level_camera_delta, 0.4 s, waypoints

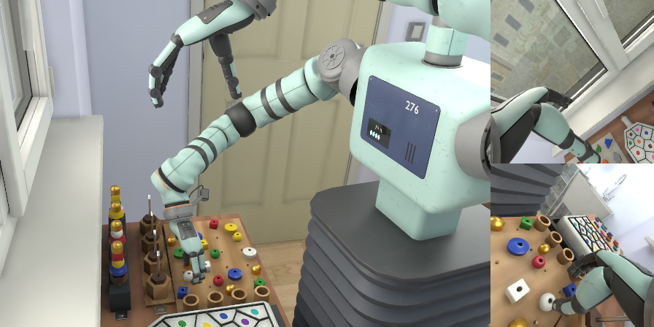R -67 651 764, -1 100 0, 44 0 -90, 47, tips 13 10 105, 20 69 105, 6 69 105. L -45 175 528, 0 100 0, 93 0 37, 81, tips 13 10 103, 18 -89 104, 3 -90 105. Base. Camera 705, 3 45 89, 100 -8 0

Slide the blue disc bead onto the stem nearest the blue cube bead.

R596502536500472499499t500501500i500499500m500499500 L500500500500500500500 B500500500
